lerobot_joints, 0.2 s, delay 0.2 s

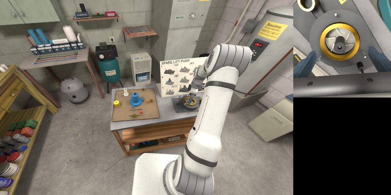R joints 17 39 96 -2 44 -83, 604 -169 94, 0 -2 -100, -92 39 0, 103. Torso joints 500. Base. Camera 3 154 730, 67 4 -74, 6 -100 0
{"j1.pos": 16.8, "j2.pos": 39.4, "j3.pos": 96.3, "j4.pos": -1.6, "j5.pos": 44.2, "j6.pos": -82.9, "grip.pos": 94, "t1.pos": 499.8, "forward.pos": 0.0, "left.pos": 0.0, "turn_left.pos": 0.0}

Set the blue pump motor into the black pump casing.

{"j1.pos": 8.4, "j2.pos": 33.9, "j3.pos": 100.3, "j4.pos": -10.6, "j5.pos": 45.9, "j6.pos": -83.3, "grip.pos": 68, "t1.pos": 499.8, "forward.pos": 0.0, "left.pos": 0.0, "turn_left.pos": 0.0}
